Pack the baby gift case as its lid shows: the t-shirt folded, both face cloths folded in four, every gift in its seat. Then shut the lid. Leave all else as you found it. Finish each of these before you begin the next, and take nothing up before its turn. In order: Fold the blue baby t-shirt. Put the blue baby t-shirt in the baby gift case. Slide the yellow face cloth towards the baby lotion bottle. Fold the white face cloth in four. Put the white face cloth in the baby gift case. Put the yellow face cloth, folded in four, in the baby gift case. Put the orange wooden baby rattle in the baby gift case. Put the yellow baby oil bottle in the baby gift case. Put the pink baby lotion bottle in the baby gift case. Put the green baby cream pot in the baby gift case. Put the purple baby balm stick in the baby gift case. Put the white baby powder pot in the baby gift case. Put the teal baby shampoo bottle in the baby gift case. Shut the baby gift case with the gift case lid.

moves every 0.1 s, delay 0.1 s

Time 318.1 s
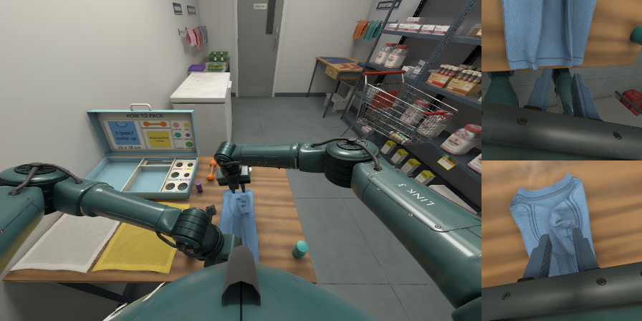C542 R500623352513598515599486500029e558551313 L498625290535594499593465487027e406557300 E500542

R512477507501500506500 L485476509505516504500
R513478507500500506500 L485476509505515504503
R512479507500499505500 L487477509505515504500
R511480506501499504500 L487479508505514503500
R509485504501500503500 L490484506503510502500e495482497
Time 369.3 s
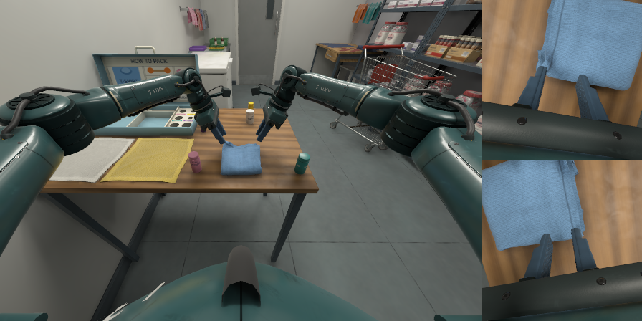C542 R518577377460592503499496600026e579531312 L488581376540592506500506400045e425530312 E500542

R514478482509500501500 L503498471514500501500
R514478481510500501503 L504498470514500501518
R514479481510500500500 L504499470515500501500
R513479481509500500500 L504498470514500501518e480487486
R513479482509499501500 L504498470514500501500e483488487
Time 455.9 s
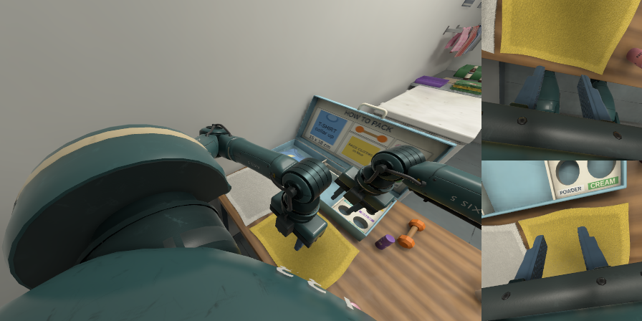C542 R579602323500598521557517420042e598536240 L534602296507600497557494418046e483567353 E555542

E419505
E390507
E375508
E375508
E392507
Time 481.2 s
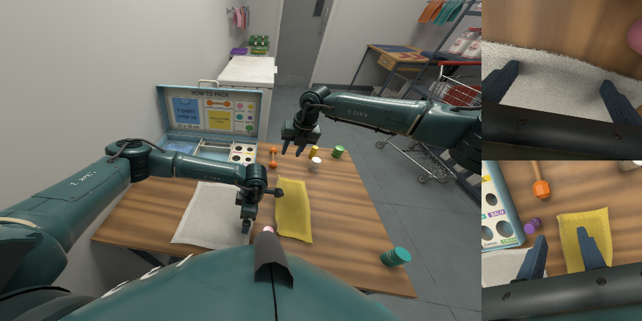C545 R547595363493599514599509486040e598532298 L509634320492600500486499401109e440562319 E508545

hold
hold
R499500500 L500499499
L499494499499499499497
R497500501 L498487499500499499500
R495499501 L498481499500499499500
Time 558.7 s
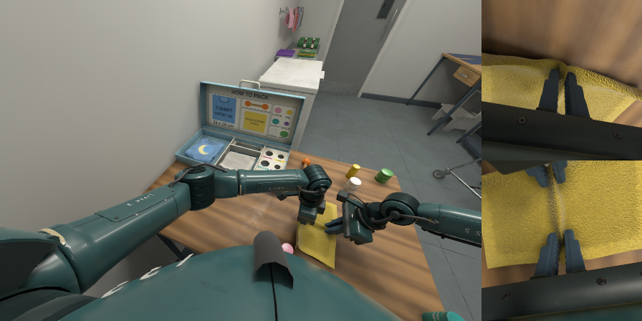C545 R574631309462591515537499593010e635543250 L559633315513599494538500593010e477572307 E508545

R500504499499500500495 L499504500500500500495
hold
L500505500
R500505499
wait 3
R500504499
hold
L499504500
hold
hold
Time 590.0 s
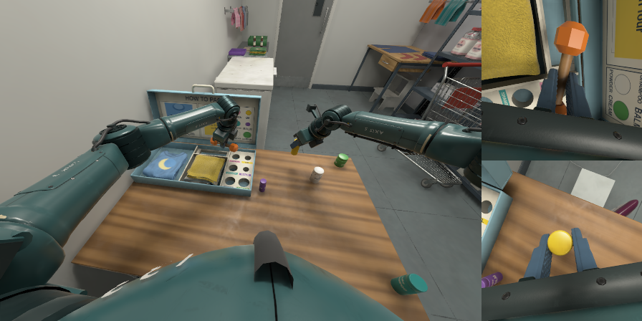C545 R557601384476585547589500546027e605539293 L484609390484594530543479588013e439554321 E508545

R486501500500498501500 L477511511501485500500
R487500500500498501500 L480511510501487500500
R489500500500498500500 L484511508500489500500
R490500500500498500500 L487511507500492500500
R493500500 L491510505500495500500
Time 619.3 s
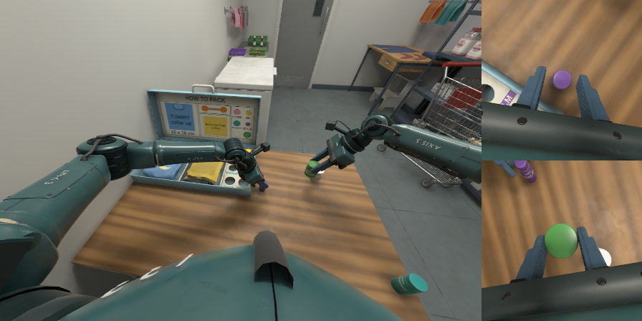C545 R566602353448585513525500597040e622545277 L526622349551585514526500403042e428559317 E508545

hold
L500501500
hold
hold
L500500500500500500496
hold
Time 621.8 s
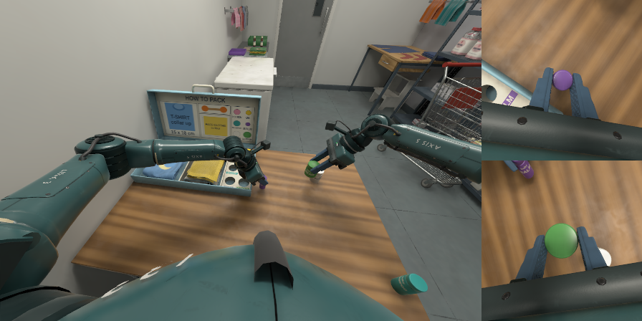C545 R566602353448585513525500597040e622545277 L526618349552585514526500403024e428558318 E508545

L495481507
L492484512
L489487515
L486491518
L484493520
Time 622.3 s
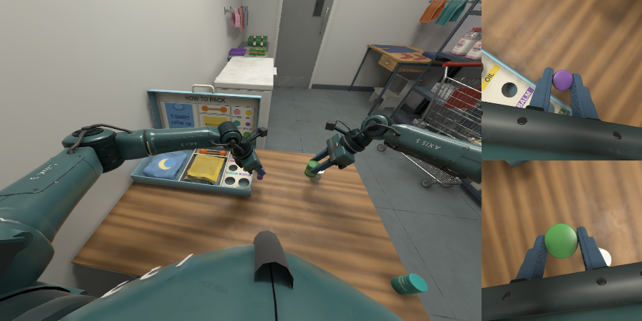C545 R566602353448585513525500597040e622545277 L523609353552585513526500403024e425553318 E508545

L483496522
L483499522
L485502521
L486504519
L489506515
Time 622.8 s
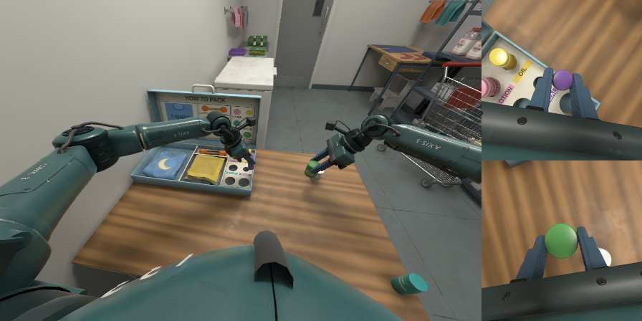C545 R566602353448585513525500597040e622545277 L514607365552584513526500403024e422553317 E508545

L492508511
L495509506
L497508504
L499506502
L500504501
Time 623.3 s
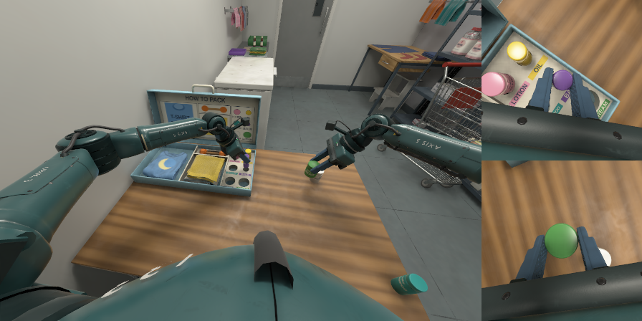C545 R566602353448585513525500597040e622545277 L510611370552584513526500403024e423555317 E508545

hold
hold
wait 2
L500501499
L500503499
L500505499
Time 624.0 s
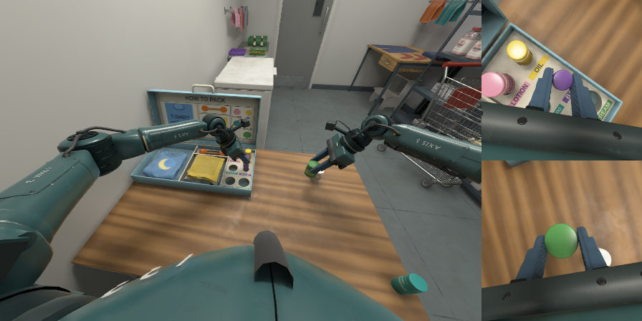C545 R566602353448585513525500597040e622545277 L511613370552584514526500403024e423555317 E508545

L501505500
L501505500
L500506500
L500506500
L500505500
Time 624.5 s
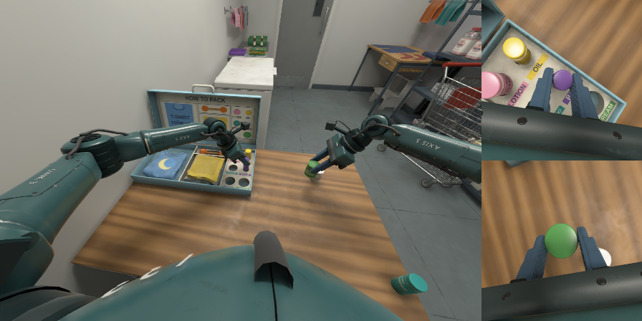C545 R566602353448585513525500597040e622545277 L511616370552585514526500403024e424557317 E508545

L500504500
L500505500
L500505500
L500505500
L499505500
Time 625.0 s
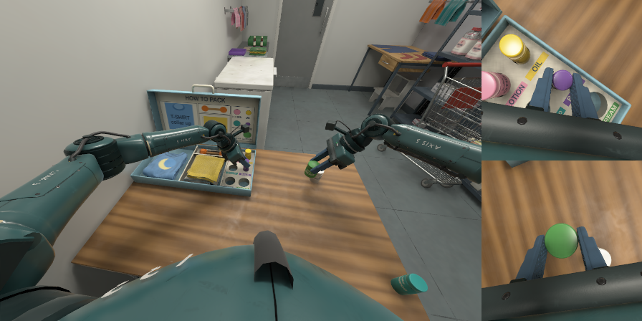C545 R566602353448585513525500597040e622545277 L511618370552584514526500403024e424558316 E508545

L499506499
L500506500
L500505500
L500505500
L500505500
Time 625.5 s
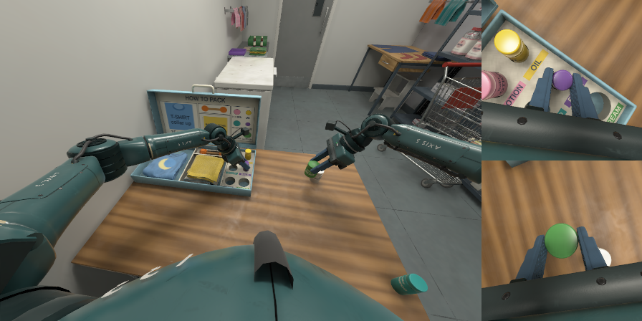C545 R566602353448585513525500597040e622545277 L511621370552584514526500403024e425559316 E508545

L500505500
L500504500
L500504500
hold
L500500500
hold
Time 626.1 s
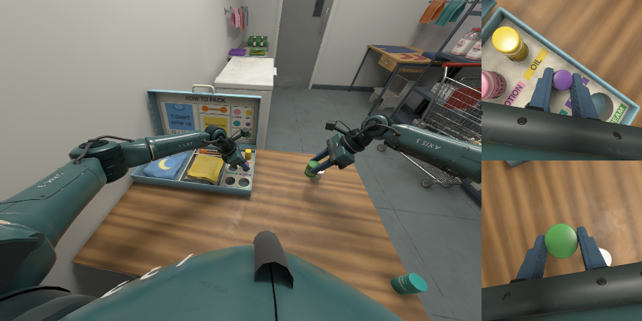C545 R566602353448585513525500597040e622545277 L511623370552584514526500403024e425560316 E508545

hold
hold
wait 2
L500500500500500500510
L500500500500500500507
hold
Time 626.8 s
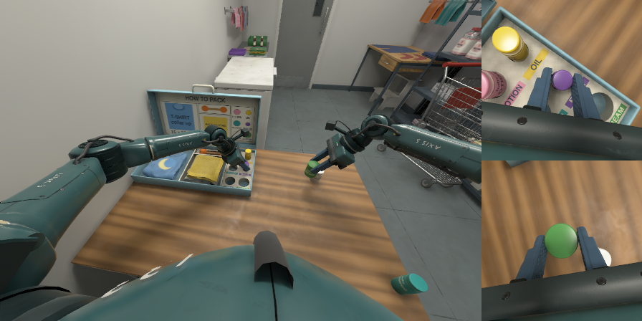C545 R566602353448585513525500597040e622545277 L511623370552584514526500403032e425560316 E508545

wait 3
R499500500 L500498499
R498500500 L500496499
R496500499 L499492500
R494500499 L498489500
R492500500500499500500 L497485500
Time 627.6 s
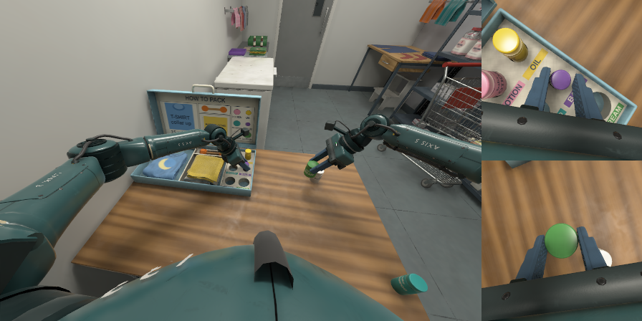C545 R565602353448585513525500597040e622545277 L511621370552584514526500403031e424559316 E508545

R489500500 L497482500501500501500
R486500499500499500500 L495479501501500502500
R482500499 L492477501502500503500
R479500500500499500500 L488475502503500504500
R476500500500498500500 L486474503503500505500
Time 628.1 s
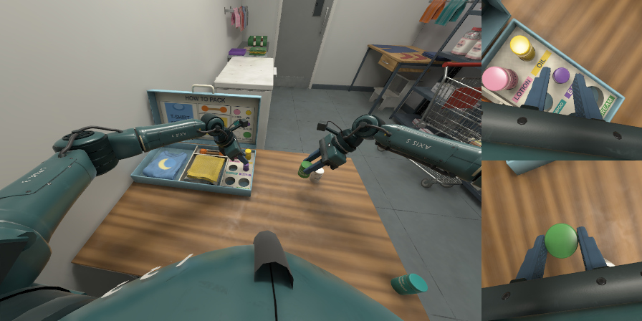C545 R559602353448585512523500597040e620545279 L508611370549586515526502403031e421554317 E508545

R473500500500498500500 L483472504504499507500
R471501500500498500500 L480471504505499508500
R470501500500498500500 L479471505506499509500
R470500501501498500500 L479472507506499511500
R471500501501498500500 L479471510507499512500
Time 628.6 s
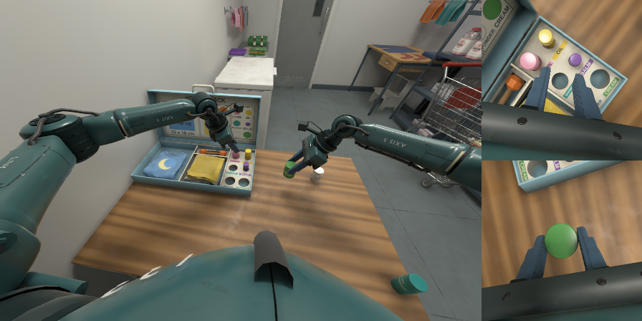C545 R544602353448585510520501598040e614546285 L498596372538589524526514404031e416544316 E508545

R472501500 L480472512508499513500
R472501500500499500500 L480472514509499514500
R472501501e485498512 L480472515510499515497
R473501501500499500500e485496512 L479473516511498515500
R474501501500499500500e485498511 L479472517511498516500
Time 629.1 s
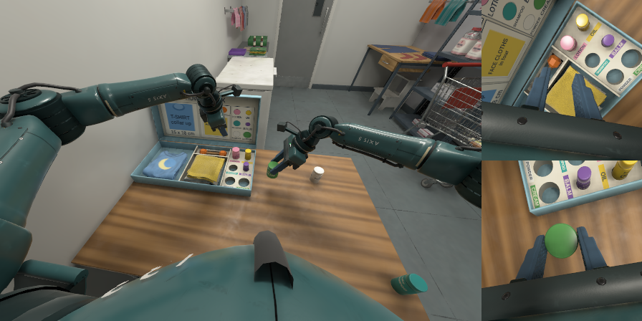C545 R529603353448585509517500599040e607547291 L487581379515591539521535409028e416533317 E508545

R474501500 L480472518510499516500
R475501500500499501500 L482472519510499515500
R477502500 L484475519510499514500
R478502501500499500500 L485476521509498514500e512484502
R480503501 L488479524508498512500e515486503
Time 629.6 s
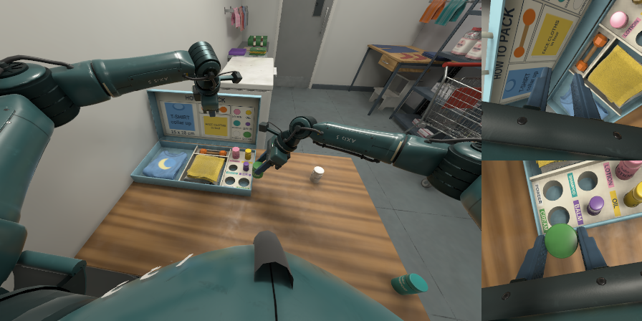C545 R515603353447584508516500599040e598546297 L477566389489582556511557418028e419523318 E508545

R483504500 L491481526508499511500
R485505500 L494484527507500510500
R486505501 L496484528507499510500
R489506501 L496486526506499509500
R491506500 L497488524505500508500
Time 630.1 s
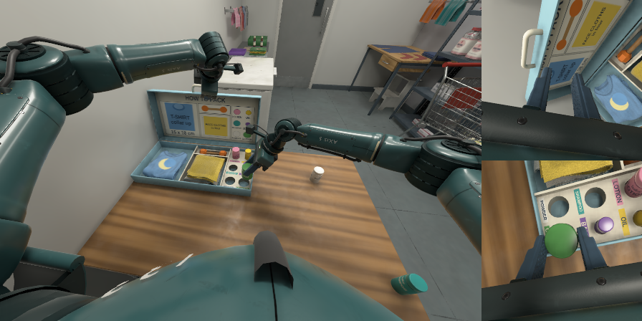C545 R506606353447585508515500599040e591548300 L472556403472570566499568427028e429519320 E508545

R493507500 L497490521505500506500
R495508500 L498492517504499505500
R498508500 L498494513503499504500
R499507500 L499496509502500503500
R500505500 L499498506502500502500
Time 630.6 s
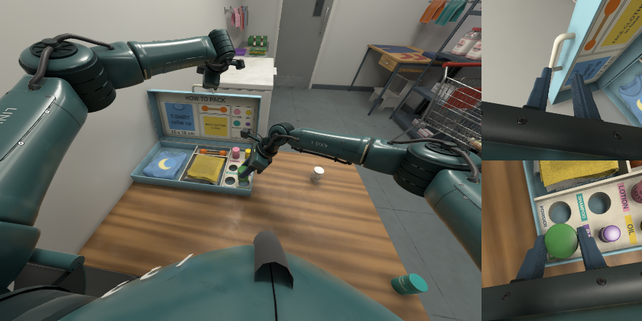C545 R503610353447585508515500599040e588550301 L471551413464561570492573432028e438518321 E508545

R500503500 L499499504
L500499502501500501500
hold
L500500500
hold
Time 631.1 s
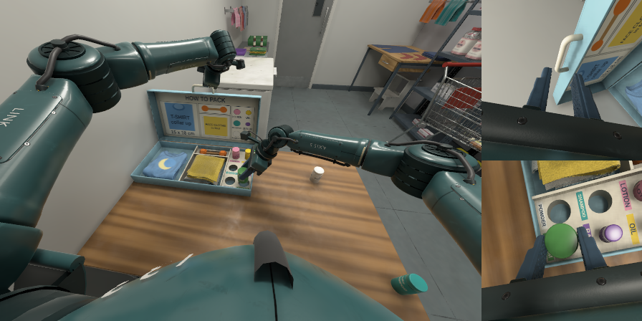C545 R503611353447585508515500599040e588551301 L471551415462559572490574434028e439518321 E508545

R500500499
R500501499
R501502499
R501503499
R502504499
R501505500
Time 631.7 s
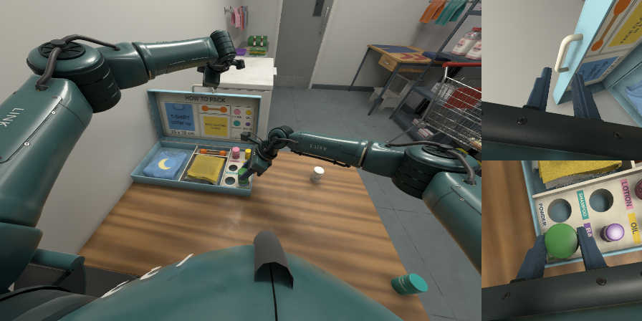C545 R503612353447585508515500599040e588551301 L471551415462559572490574434028e439518321 E508545

R501506500
R500506500
R500505500
R500504500
R500505500
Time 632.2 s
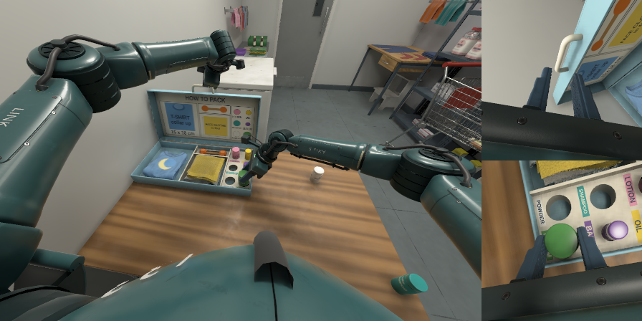C545 R503615353447585508515500599040e588553300 L471551415462559572490574434028e439518321 E508545

R500505500
R500505500
R500505499
R500505499
R500505500
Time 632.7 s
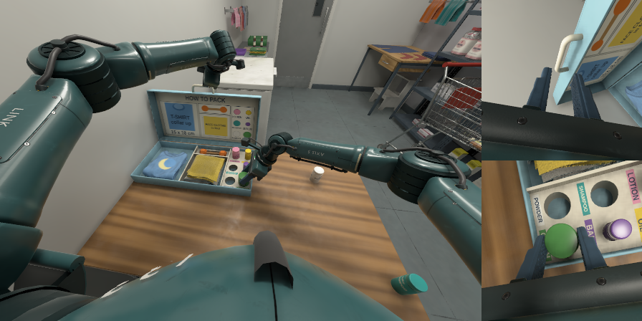C545 R503618353447585508515500599040e587554300 L471551415462559572490574434028e439518321 E508545

R500505500
R499505500
R500505500
R500505500
R500505500
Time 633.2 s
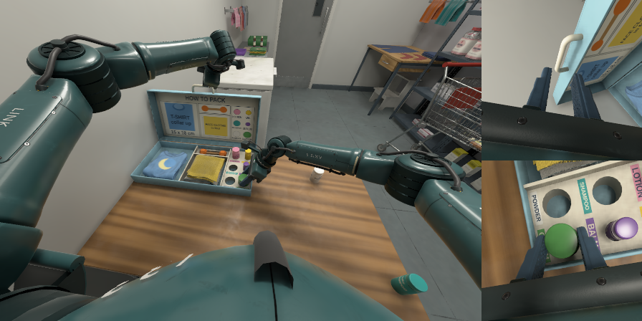C545 R503621353447585508515500599040e587556300 L471551415462559572490574434028e439519321 E508545

R500504500
R500500500
hold
hold
hold
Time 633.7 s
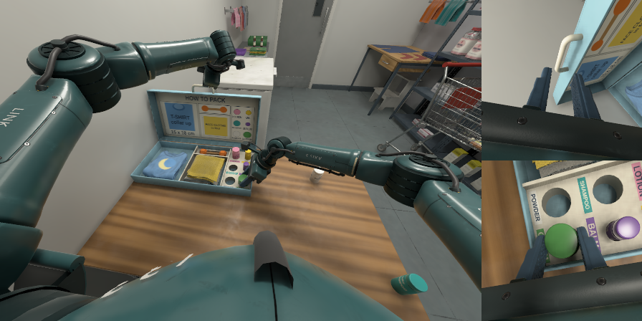C545 R503621353447585508515500599040e587556300 L471551415462559572490574434028e439518321 E508545

hold
hold
R500500500500500500510
R500500500500500500506
hold
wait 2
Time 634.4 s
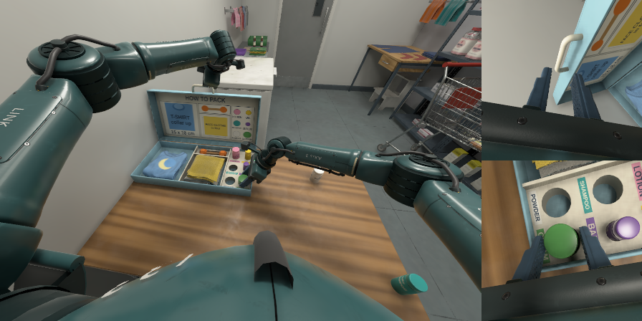C545 R503621353447585508515500599046e586556300 L471551415462559572490574434028e439518321 E508545

hold
R500498500
R501496500
R501492500
R501489500
R502486500
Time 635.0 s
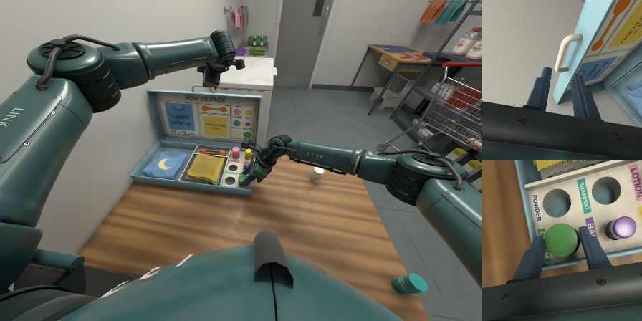C545 R503619353447585508515500599046e587555300 L471551415462559572490574434028e439519321 E508545

R505483500500500500503
R510482500
R514483500
R520485501500501500500
R527486502
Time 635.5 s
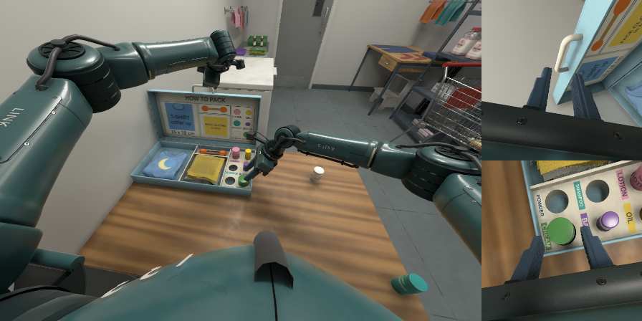C545 R508610353447585508515500599049e592551299 L471551415462559572490574434028e439519321 E508545

R533486503500503500500
R536488503500504500504
R538490504500505500500
R540491505500506500500
R540492505500506500500
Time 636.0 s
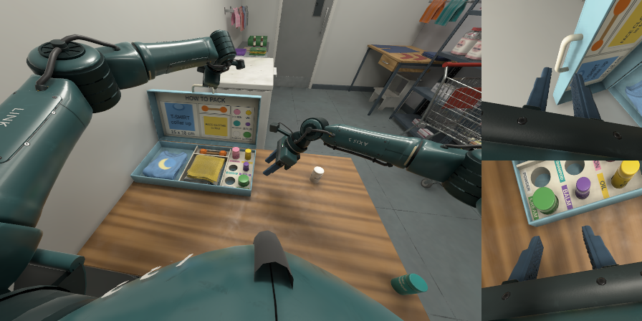C545 R527604355448585512522500597053e604547293 L471551415462559572490574434028e439519321 E508545

R540494505499505499504
R539498505499505499500
R538500506500505500500
R537503505500505500500
R536504505500504500503
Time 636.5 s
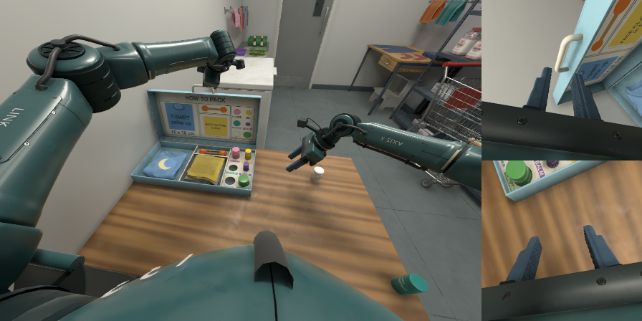C545 R548602358450585517532500595057e614546285 L471551415462559572490574434028e439518321 E508545

R535505505500504500500e509499491
R534506505500504500500
R533506505500504499500
R530506504500504500500
R526506504500503500500
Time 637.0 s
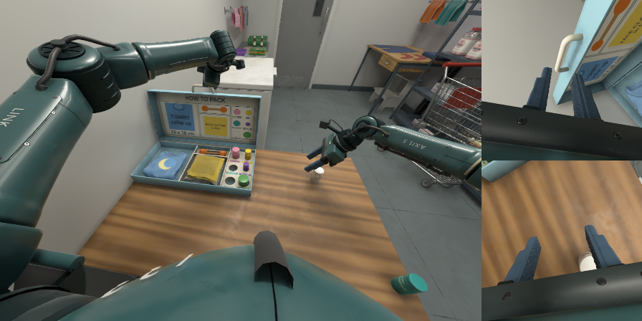C545 R566605361451585521539500592060e619546280 L471551415462559572490574434028e439519321 E508545

R523507503500502500503
R519506503500502500500
R516506502500502499500
R512505502
R509504501500501500500
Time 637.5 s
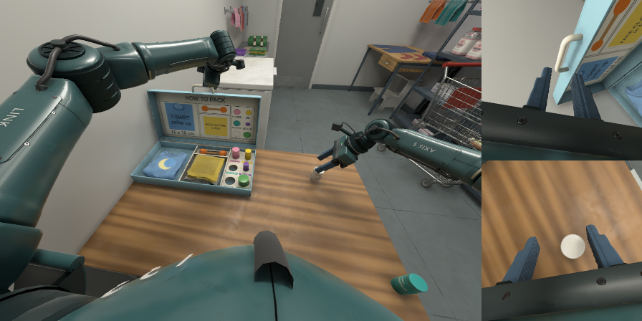C545 R577608362452585523543500590063e620548278 L471551415462559572490574434028e439519321 E508545

R505503501
R504502501500501500500
hold
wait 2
R500502500
R500504500
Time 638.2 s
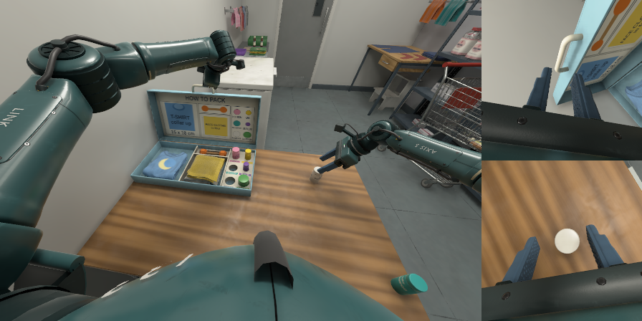C545 R579609363452585523544500590063e620549277 L471551415462559572490574434028e439519321 E508545

R500507500
R500510500500500500497
R501512501
R501513501
R500514501
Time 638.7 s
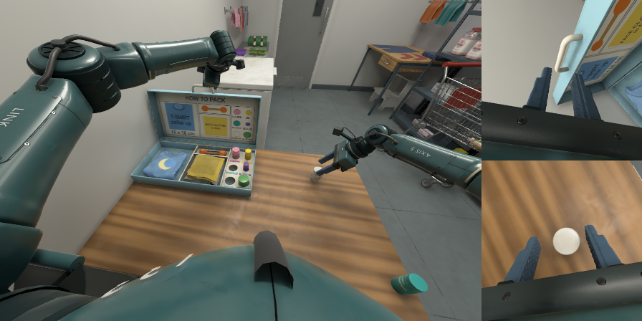C545 R579613363452585523544500590060e620551278 L471551415462559572490574434028e439519321 E508545

R500514501
R501512501
R500511501500500500497
R500508501500500500497
R500505500
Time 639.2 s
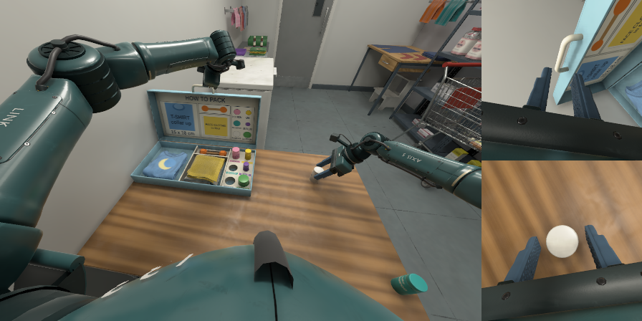C545 R580620364452585523544500590060e618554279 L471551415462559572490574434028e439519321 E508545

R500502500500500500497
R500501500500500500497
R500500500
hold
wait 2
R500500500500500500496
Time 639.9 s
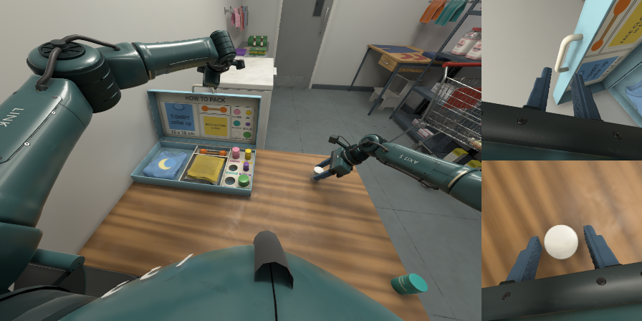C545 R579621364452585523544500590057e617555279 L471551415462559572490574434028e439519321 E508545

hold
R500500500500500500496
hold
R500500500500500500496
hold
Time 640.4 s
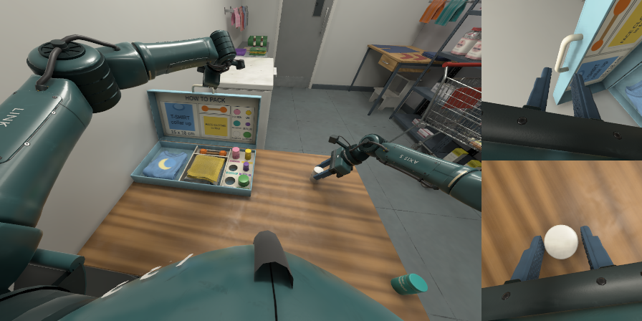C545 R580621364452585523544500590046e617555279 L471551415462559572490574434028e439519321 E508545

R500500500500500500496
hold
R500500500500500500496
hold
R500500500500500500496
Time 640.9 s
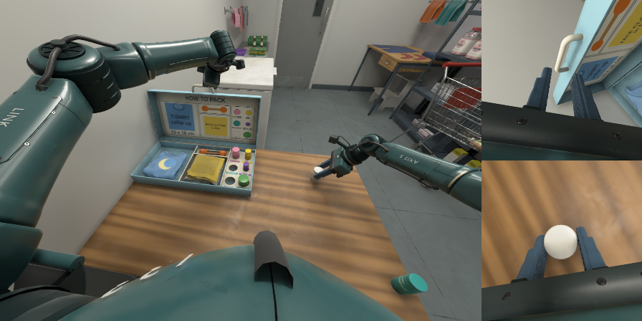C545 R579621364452585523544500590039e617555279 L471551415462559572490574434028e439519321 E508545

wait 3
R500498500
R500496500
R500492500
R499489500
R498485501
R497483501
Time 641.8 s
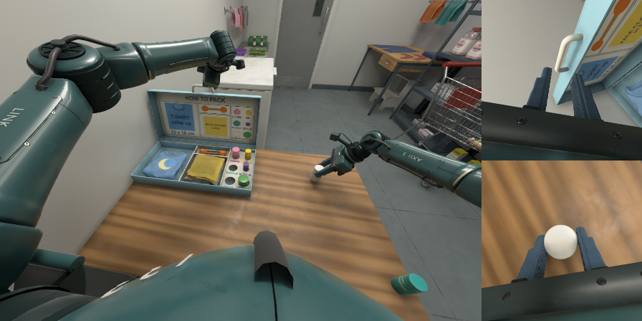C545 R579618364452585523544500590039e618553279 L471551415462559572490574434028e439519321 E508545

R493482500
R488481499500499500500
R483480498500498500500
R479481498500498500500e500488503
R474483497500498500500
